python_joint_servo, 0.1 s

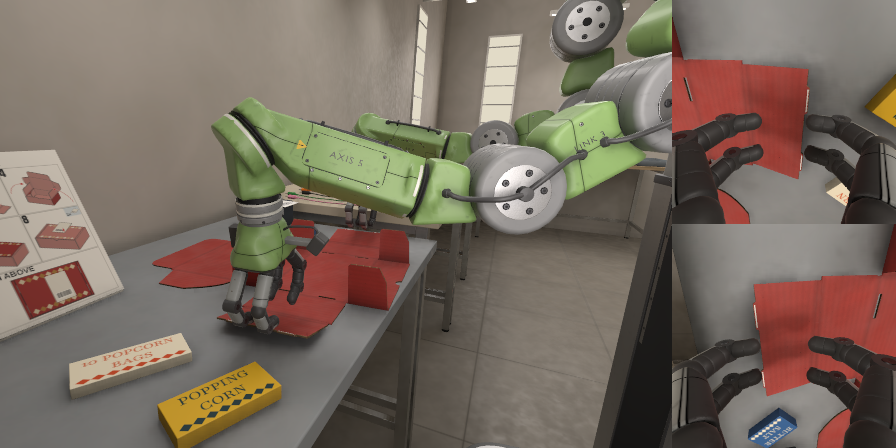R joints 12 -9 68 41 52 -125 -52, 521 -252 38, 1 14 -99, 9 99 14, 45, tips 18 -30 132, 18 31 132, -18 31 132, -18 -32 132. L joints 11 12 33 61 61 -138 -51, 555 248 34, -1 -15 -99, 9 98 -15, 41, tips 18 28 130, 18 -29 131, -18 -29 131, -18 30 131. Torso joints 690. Base. Camera 344 706 300, 24 -94 -25, -97 -25 2
right.servo_j([0.205, -0.157, 1.182, 0.716, 0.910, -2.179, -0.900])
right.gripper.move(0.045)
right.move_thumb(0.018, -0.030, 0.132)
right.move_index(0.018, 0.031, 0.132)
right.move_middle(-0.018, 0.031, 0.132)
right.move_ring(-0.018, -0.032, 0.132)
left.servo_j([0.186, 0.212, 0.568, 1.065, 1.068, -2.403, -0.888])
left.gripper.move(0.041)
left.move_thumb(0.018, 0.028, 0.130)
left.move_index(0.018, -0.029, 0.131)
left.move_middle(-0.018, -0.029, 0.131)
left.move_ring(-0.018, 0.030, 0.131)
torso.move(0.690)
base.move(0.000, 0.000, 0.000)

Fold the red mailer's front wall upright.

right.servo_j([0.116, -0.169, 1.241, 0.741, 0.948, -2.283, -0.740])
right.gripper.move(0.073)
right.move_thumb(0.018, -0.046, 0.146)
right.move_index(0.018, 0.046, 0.146)
right.move_middle(-0.018, 0.046, 0.146)
right.move_ring(-0.018, -0.046, 0.146)
left.servo_j([0.152, -0.003, 0.727, 1.221, 1.187, -2.587, -0.708])
left.gripper.move(0.032)
left.move_thumb(0.018, 0.024, 0.131)
left.move_index(0.018, -0.024, 0.131)
left.move_middle(-0.018, -0.024, 0.131)
left.move_ring(-0.018, 0.025, 0.131)
torso.move(0.688)
